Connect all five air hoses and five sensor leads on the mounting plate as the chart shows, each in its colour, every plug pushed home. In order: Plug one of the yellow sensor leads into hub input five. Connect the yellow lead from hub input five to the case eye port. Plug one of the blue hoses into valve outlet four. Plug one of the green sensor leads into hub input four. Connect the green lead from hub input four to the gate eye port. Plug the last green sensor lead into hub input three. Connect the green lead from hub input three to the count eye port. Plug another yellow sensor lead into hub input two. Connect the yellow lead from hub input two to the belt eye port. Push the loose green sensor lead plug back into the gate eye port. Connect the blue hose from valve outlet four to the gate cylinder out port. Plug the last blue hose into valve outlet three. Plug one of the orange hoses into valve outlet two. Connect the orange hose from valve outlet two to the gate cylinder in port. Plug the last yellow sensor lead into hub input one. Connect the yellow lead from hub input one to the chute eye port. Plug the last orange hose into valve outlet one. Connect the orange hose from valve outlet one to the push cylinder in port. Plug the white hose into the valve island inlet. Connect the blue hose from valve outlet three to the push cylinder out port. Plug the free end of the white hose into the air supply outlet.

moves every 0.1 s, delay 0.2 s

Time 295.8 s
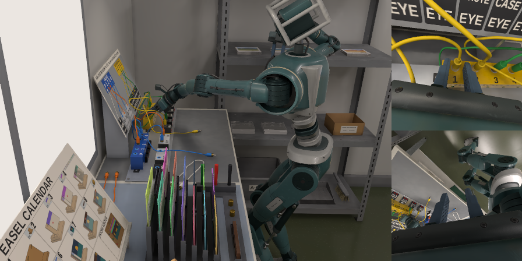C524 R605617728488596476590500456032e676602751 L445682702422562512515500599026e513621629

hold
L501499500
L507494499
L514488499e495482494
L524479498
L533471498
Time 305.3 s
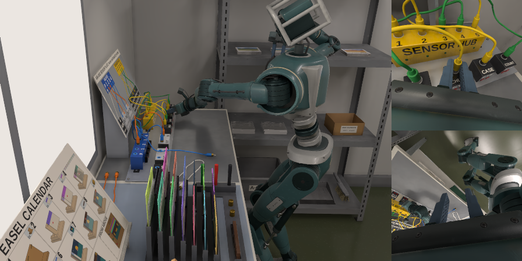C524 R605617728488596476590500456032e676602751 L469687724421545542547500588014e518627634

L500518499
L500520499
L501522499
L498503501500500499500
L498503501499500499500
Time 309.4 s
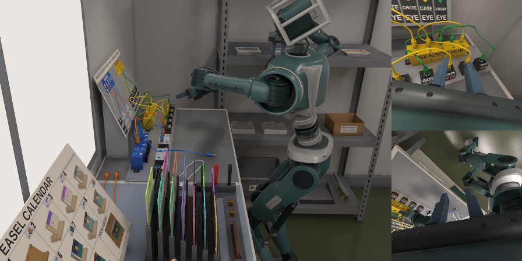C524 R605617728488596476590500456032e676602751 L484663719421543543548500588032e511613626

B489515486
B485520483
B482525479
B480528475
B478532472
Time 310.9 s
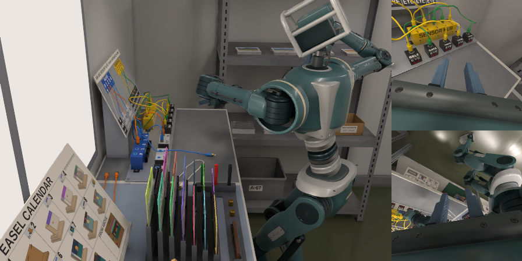C524 R635617672482596480574500433032e708602678 L516663696435543563570500572032e516613601

B487518484
B490513488
B494508492
hold
hold
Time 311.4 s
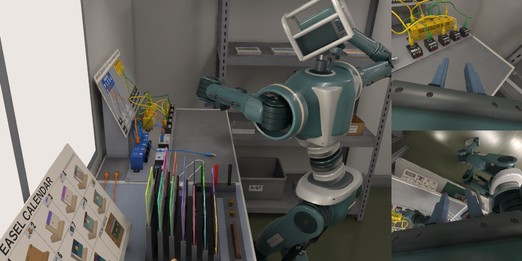C524 R639617658481596482570500429032e713602657 L523663690440543567574500567032e517613593

hold
hold
hold
hold
hold
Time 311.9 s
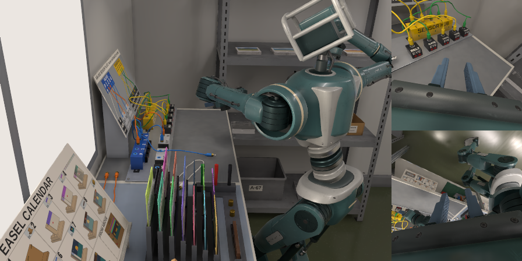C524 R640617658481596481570500429032e714602656 L523663690440543567574500567032e517613593

L500500499502498496500
L499500497504496490500
L493499487507493484500
L487497476509490479500
L480494464509489477500
L475492456509489478500
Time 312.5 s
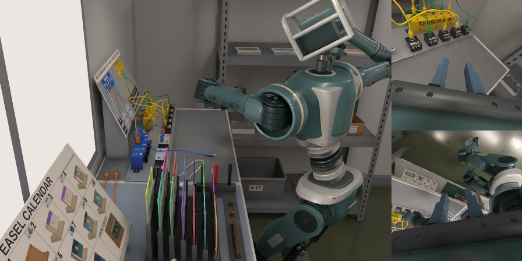C524 R640618658481596481570500429032e714602656 L522663687442547566569486571032e513614590

L472491451508489480500
L472491450506489481500
L472491449505489483500e477495445
L471491449505489484500
L469492450505489484500
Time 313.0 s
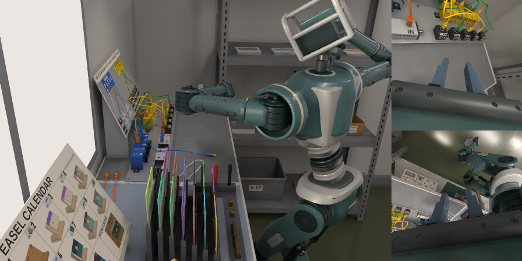C524 R639617658481596481570500429032e714602656 L508658664450559563541452578032e496615565

L467494450505489484500
L466497451505488483500
L466499452504488483500
L464502454504487483500
L463504455504486483500
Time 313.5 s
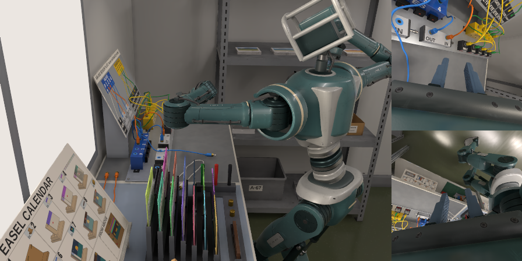C524 R640617658481596481570500429032e714602656 L491654637457568559507437577032e490614532

L461507457503486484500
L460510459503486484500
L459513461503485484500e510498472
L458515462503485484500
L457516463502484484500
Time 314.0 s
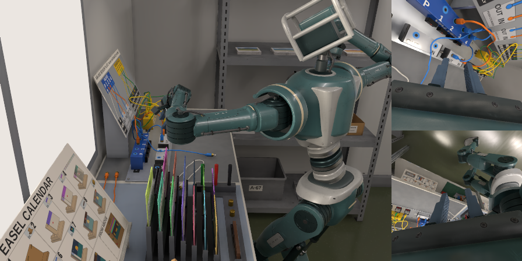C524 R640617658481596481570500429032e714602656 L470657613465576554467436569032e495615507

L457518464501483484500
L458519466501482483500
L460519468501481482500
L464519470501478482500
L469517474500476481500
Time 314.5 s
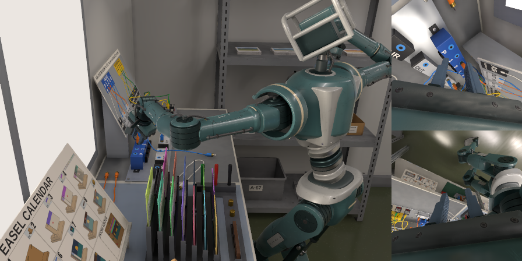C524 R640617658481596481570500429032e714602656 L446666593474584548430450551032e498615501

L479515480499474480500e492499518
L487513487498472480500e492500521
L494511493497473482500e493503520
L500513497496476484500e495503518
L501514499497483490500e497502511
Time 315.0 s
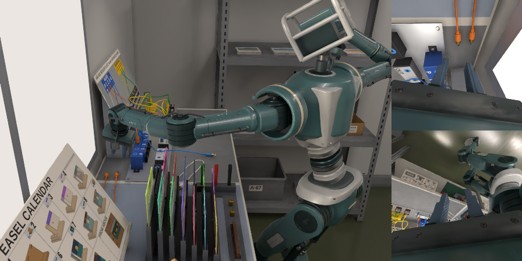C524 R640617658481596481570500429032e714602656 L432675581488591539402483511032e495617509

L501514500498491495500
L500508499
hold
L500500500
hold
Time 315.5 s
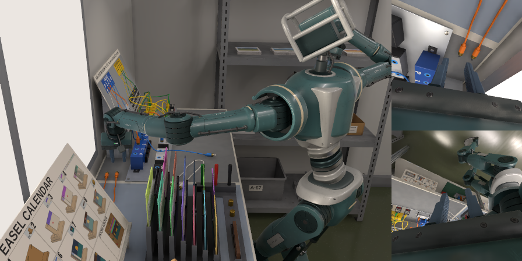C524 R639617658481596482570500429032e714603656 L432682580495595532401500484032e493618515

hold
L499503501
L498508502500501500500
L495514504
L493518506500502500500
L493521506
